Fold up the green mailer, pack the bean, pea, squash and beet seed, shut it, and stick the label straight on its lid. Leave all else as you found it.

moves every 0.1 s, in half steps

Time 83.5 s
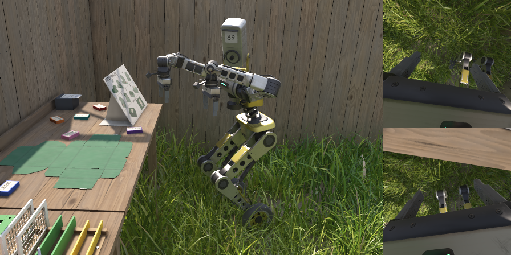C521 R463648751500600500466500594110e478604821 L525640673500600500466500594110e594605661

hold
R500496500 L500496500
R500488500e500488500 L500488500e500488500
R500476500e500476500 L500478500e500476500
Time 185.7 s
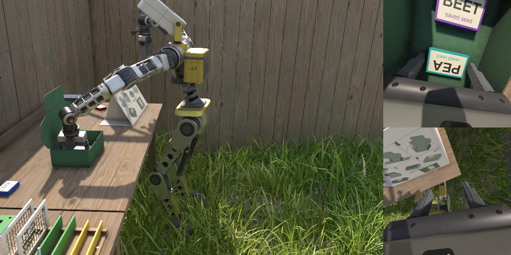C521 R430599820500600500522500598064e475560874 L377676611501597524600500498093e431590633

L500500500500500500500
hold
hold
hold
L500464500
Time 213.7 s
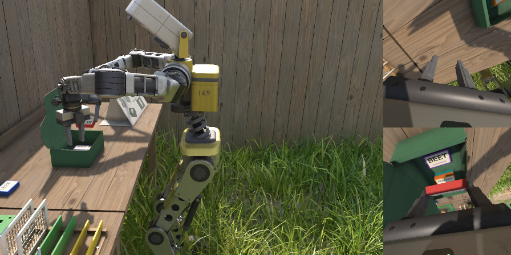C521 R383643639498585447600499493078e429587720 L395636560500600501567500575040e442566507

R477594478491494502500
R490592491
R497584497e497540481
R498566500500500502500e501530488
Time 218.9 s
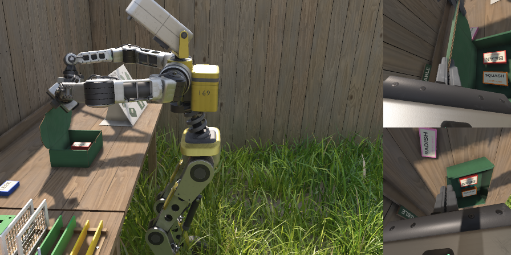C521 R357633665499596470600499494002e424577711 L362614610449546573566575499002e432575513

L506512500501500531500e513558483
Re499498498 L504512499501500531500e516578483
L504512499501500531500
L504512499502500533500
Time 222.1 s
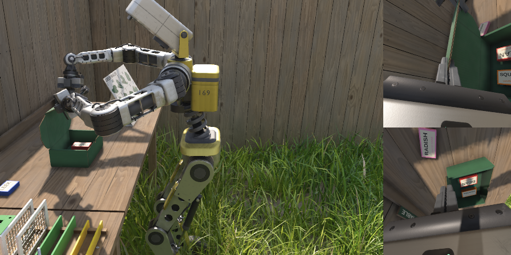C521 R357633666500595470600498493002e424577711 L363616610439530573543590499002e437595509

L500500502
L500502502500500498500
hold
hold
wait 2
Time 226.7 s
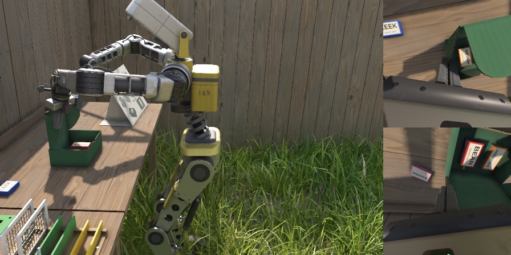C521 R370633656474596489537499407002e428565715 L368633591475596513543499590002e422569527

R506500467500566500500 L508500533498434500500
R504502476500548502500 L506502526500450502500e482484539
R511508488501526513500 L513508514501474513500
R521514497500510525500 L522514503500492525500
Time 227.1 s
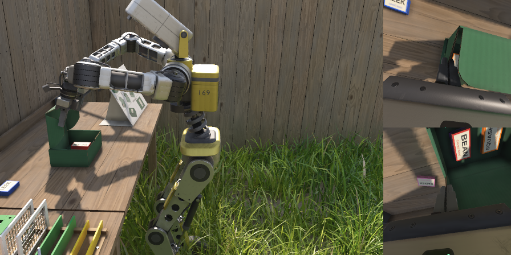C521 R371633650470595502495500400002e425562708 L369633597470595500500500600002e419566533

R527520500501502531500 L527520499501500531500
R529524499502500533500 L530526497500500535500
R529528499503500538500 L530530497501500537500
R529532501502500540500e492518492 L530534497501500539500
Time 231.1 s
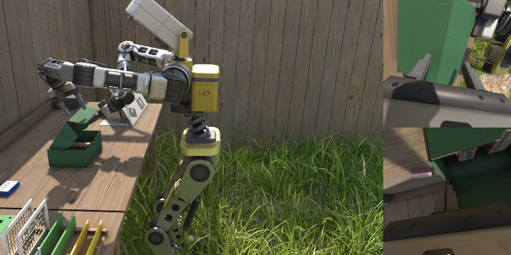C521 R384647649419559504494498400002e422574706 L380625618540590518592460497068e410572558

R500500500500500502500 L494518500501500504500
L492534500500500506497e498506500
L496536499500500506500
L498528501500500510500
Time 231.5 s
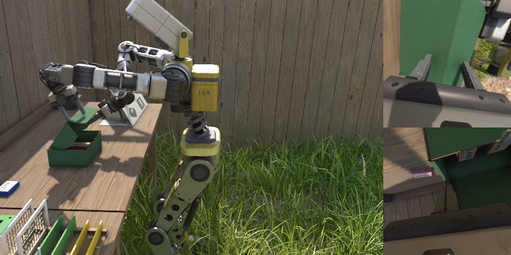C521 R384647649419559504494498400002e422574706 L379631618536592519593464497065e410573557

L498520500500500516500
R498500501500500502514 L500512500501500519500
R497498505502498500500 L500506500501500513500
R493498511504496501500
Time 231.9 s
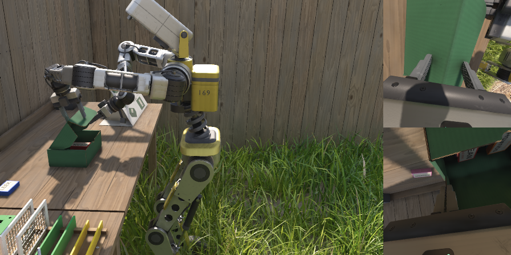C521 R384647649419559503495499400002e422573706 L379633618526595519596474497065e411572553

L500502500500500502500
R500496506
R522482503500500500500
R542470506501498494504 L500502498500500500497
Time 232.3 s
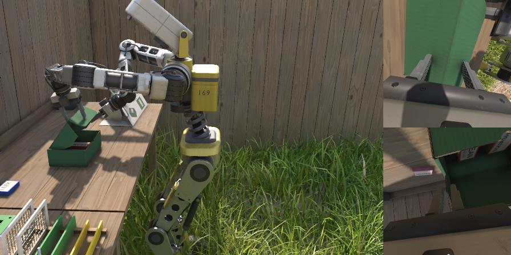C521 R386645651419559502497500400020e423572708 L379633618525595519597475497064e411572553

R536474536504494474500 L500504498500500506497
R523486565507486456503e571452596 L502508499499500512494
R513490563516458459500e586454600 L504514501499500522500
R509490548526430471503e583450574 L506518501500500533494
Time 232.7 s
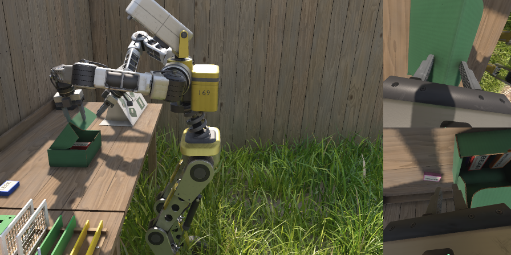C521 R391641662438578494520508402026e436563724 L379635618513597519599488497051e412570550

R508490535532420481500e567446544 L508522500502500540496
R509492529530420487503e551444517 L509524498502500542495
R508494525525428490500e540448506 L509524498501500537500
R504494524523436491500e529474509 L506522500500500533500
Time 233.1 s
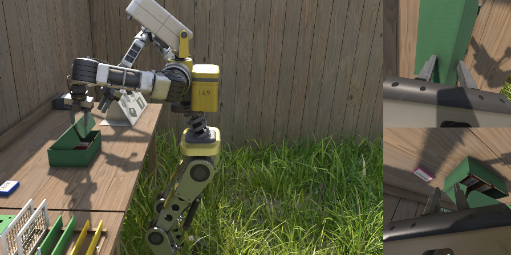C521 R393639669454586480569521431029e448551730 L382640618484597520599517497046e415566543

R505496522523440491503e523496516 L504520499501500531500
R507496522523440491500e519514521 L504520499501500529497
R507496522523438491500e514530526 L506522500501500527496e501492502
R507498522523436491503e508542527 L508522500500500525500
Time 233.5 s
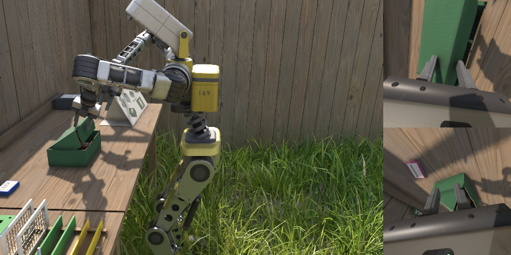C521 R394638674469592477593524472035e452554735 L383644618464591521593538497043e416563542

R508496527525428490500e502548523 L508526500501500523500
R507496531530418489500e492552515 L511528499500500518503
R506494532532412487500e483542504 L511526499499500504500
R504494532532412487505 L508522500499500487500
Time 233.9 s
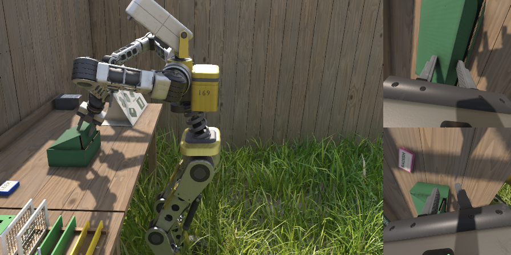C521 R396637680490598485593515535040e451564738 L386649618456587521589545497043e415566543

R502494532532412487500 L506518500499500473500
R501494529530418489500 L506518500499500463500
R500496518518450492500 L504518499500500459500
R500498506507482498500 L502516499498500458500
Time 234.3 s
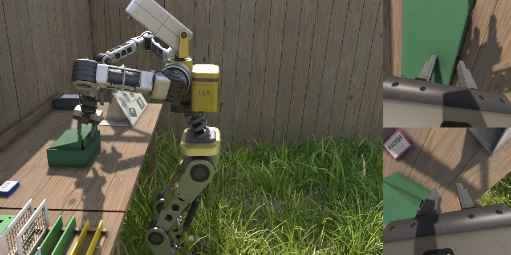C521 R396636685500600500567500574040e446563734 L387652618481596520598521497046e414567544

L502514500497500454500
L502514500499500452500
L501516502501500469500
L501520502501500494500
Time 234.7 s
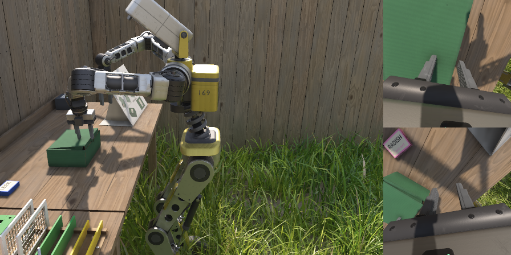C521 R396636685500600500567500574040e446563734 L387655618505598520600495497046e412574546

L502520500500500506500
L502518500500500508500e499496504
L502514500
L502510500
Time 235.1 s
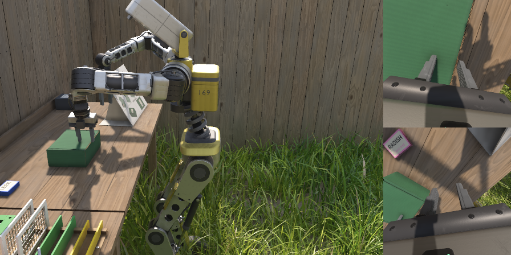C521 R396636685500600500567500574040e446563734 L388658618500598520600500497046e412574546

L502508500
hold
hold
R536506495 L508470492500496500500
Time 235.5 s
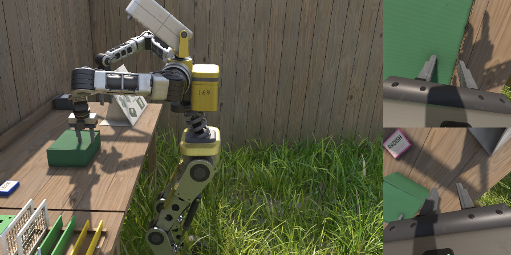C521 R396636685500600500567500574040e446563734 L388659618500598520600500497046e412574547

R575514488 L518442476498490500500
R598516485 L535440449494480499500e527450451
R600516486 L552462422490470498500e535454441
R592516486 L558476409488464497500e544460431
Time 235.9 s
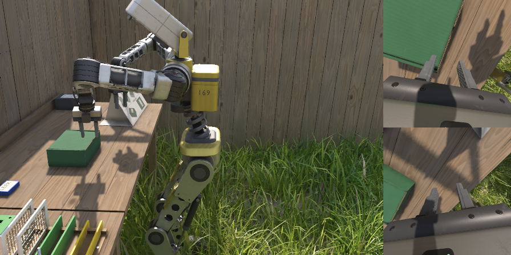C521 R417640682499600500567500574040e454565740 L397648605498599514599500515046e418565536

R575512488e526520519 L560480408488464497500e548468430
R543508492e512520511 L559482412489466495500
R515504498e505508505 L557484413489466495500e554504425
L554484415491466496500
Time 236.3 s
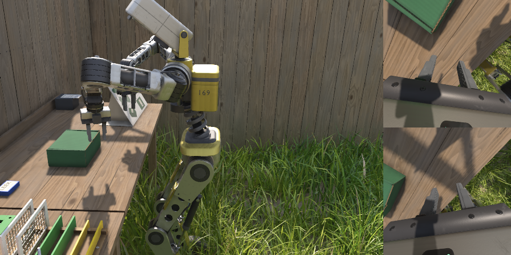C521 R425641681500600500567500574040e457568743 L409644586498600506592500540046e429561521

L554484416491468496500e566520426
L549486428491472496500e561526439
L539488442493476496500
L521494466495486497500
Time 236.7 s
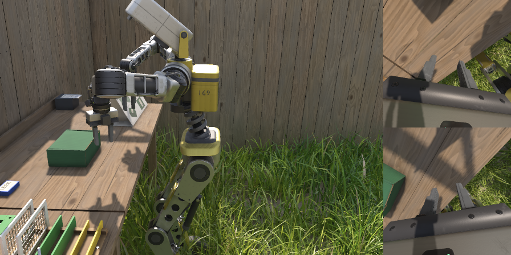C521 R425641680500600500567500574040e457568743 L419641572499600501582500557046e442566507

hold
hold
L500500500
B499500499
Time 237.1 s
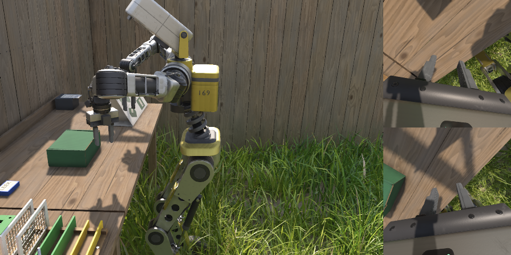C521 R425641681500600500567500574040e457568743 L419641571500600500582500558046e443566506

B497500494
B494500484
B489500471
R502500502 L500500502 B484501459
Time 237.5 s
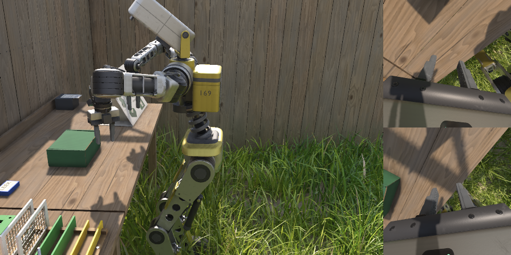C521 R430641684500600500570500571040e466568744 L419641575500600500584500554046e441566509

B480501449
B477501441
B474501434
B472502428
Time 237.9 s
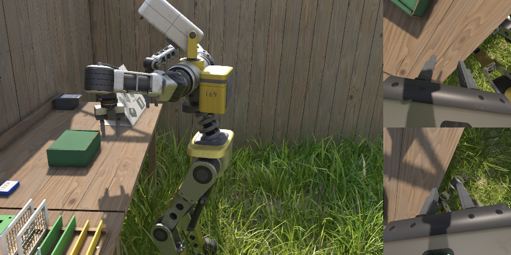C521 R456641695500600500583500556040e497568747 L423641590500600500593500536046e431566519

R502498500 B470502424
L500500500 B470502423
B470502423
B471503425
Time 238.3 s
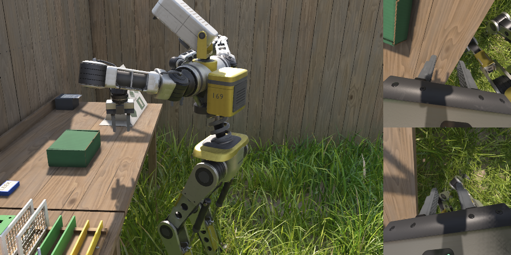C521 R487641701500600500594500535040e540568742 L430641607500600500599500513046e423566536

B473502430
B475502436
B478501443
B482501452
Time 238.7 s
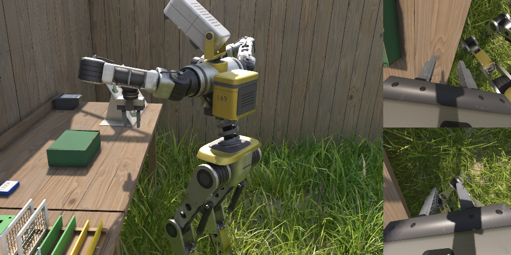C521 R510641700500600500598500519040e574568730 L438641617500600500600500496046e418566551

B486500463
B490500475
R497502499 L499500498 B495500487
B501500493
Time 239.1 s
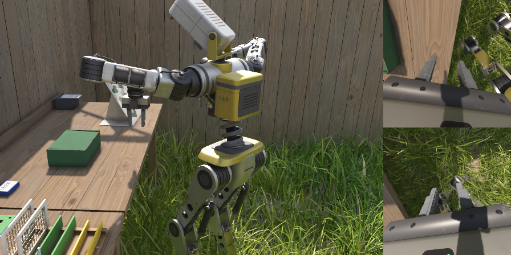C521 R521641698500600500599500510040e587568723 L443641622500600500599500488046e417566557

B511500489
B522500477
B533499464
R499500503 B543498453
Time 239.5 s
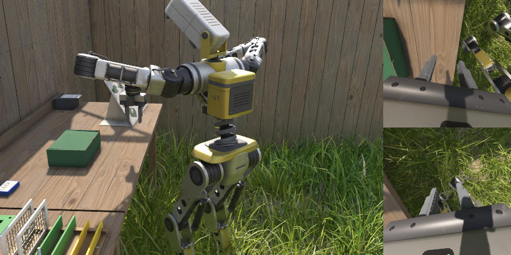C521 R521641707500600500600500502040e588568725 L437641637500600500598500480046e409566571

L499500503 B552497444
B559497436
B563496431
R501502502 B565496428
